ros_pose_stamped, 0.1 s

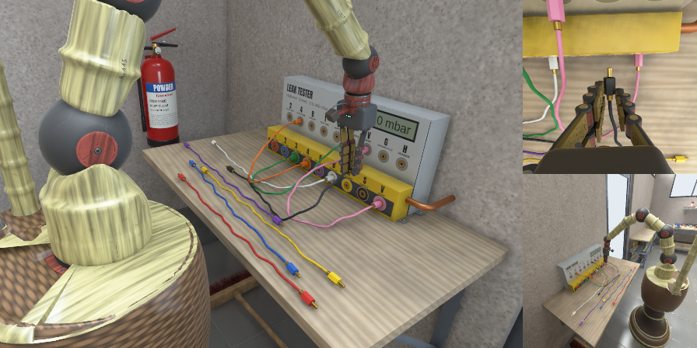R 653 -139 136, 11 -3 -99, -23 -97 0, 16. Base. Camera -174 -527 527, 68 59 -43, 66 -75 4
pose: {position: {x: 0.6534, y: -0.1386, z: 0.1356}, orientation: {x: 0.992, y: -0.117, z: 0.054, w: 0.008}}
gripper: {position: 0.0161}
base: {forward: 0.0000, left: 0.0000, turn_left: 0.000}

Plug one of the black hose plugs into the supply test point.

pose: {position: {x: 0.6564, y: -0.1399, z: 0.0847}, orientation: {x: 0.991, y: -0.117, z: 0.059, w: 0.007}}
gripper: {position: 0.0003}
base: {forward: 0.0001, left: 0.0000, turn_left: 0.000}
